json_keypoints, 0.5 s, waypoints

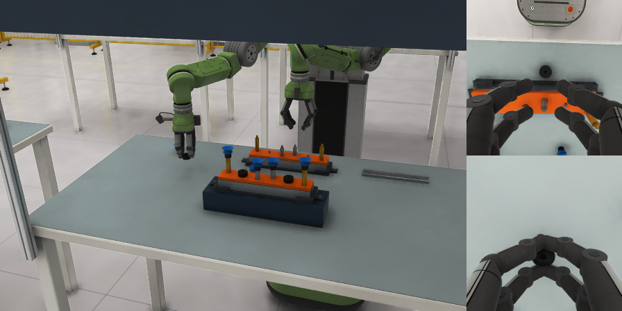R 587 -373 59, 0 0 -100, -97 -26 0, 0, tips 20 -3 145, 18 3 144, -18 2 144, -18 -3 145. L 407 -39 131, 0 0 -100, -1 100 0, 25, tips 18 21 147, 18 -20 147, -18 -21 147, -18 21 147. Base. Camera 1905 266 726, -85 -31 -42, -33 94 -3
{"right": {"points": [586.9, -372.6, 179.1, 596.5, -370.2, 59.1, 577.1, -375.3, 59.1], "thumb": [19.7, -3.3, 144.9], "index": [18.4, 3.1, 144.2], "middle": [-18.4, 2.3, 144.2], "ring": [-18.4, -3.4, 144.6]}, "left": {"points": [407.4, -39.6, 251.4, 407.2, -16.6, 131.5, 407.7, -62.1, 131.4], "thumb": [18.4, 21.0, 146.6], "index": [18.4, -20.5, 146.7], "middle": [-18.4, -20.8, 146.8], "ring": [-18.4, 21.1, 146.8]}, "base": [0.0, 0.0, 0.000]}

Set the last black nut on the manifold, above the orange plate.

{"right": {"points": [586.8, -372.3, 179.1, 596.5, -370.0, 59.1, 577.1, -375.2, 59.1], "thumb": [18.0, 16.1, 132.7], "index": [18.4, -24.0, 126.2], "middle": [-18.4, -24.7, 126.2], "ring": [-18.4, 24.7, 125.6]}, "left": {"points": [405.0, -36.6, 137.2, 405.2, -14.0, 17.3, 405.2, -58.8, 17.2], "thumb": [18.4, 20.5, 146.8], "index": [18.4, -20.8, 146.8], "middle": [-18.4, -21.4, 147.2], "ring": [-18.4, 20.7, 146.9]}, "base": [-0.1, 0.1, 0.000]}
